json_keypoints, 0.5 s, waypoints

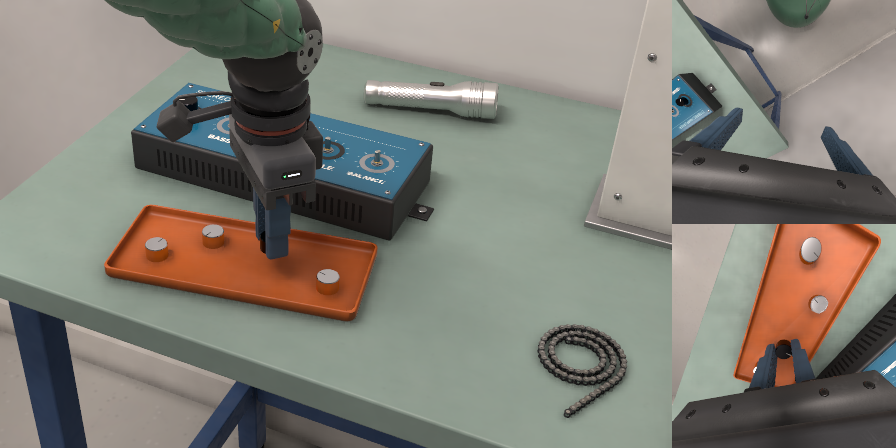R 739 -456 42, 0 0 -100, 0 100 0, 21. L 640 35 226, 0 0 -100, 0 100 0, 110. Camera 507 -1171 616, 31 74 -60, 93 -36 3
{"right": {"points": [739.4, -456.1, 161.5, 739.4, -476.3, 41.5, 739.3, -435.2, 41.6]}, "left": {"points": [640.7, 34.7, 346.0, 640.5, 100.0, 226.1, 640.4, -30.0, 225.9]}}

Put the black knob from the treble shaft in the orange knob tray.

{"right": {"points": [737.6, -457.5, 137.7, 737.4, -467.2, 17.7, 737.4, -447.2, 17.7]}, "left": {"points": [640.7, 35.5, 345.9, 640.6, 100.7, 226.0, 640.5, -29.3, 225.8]}}
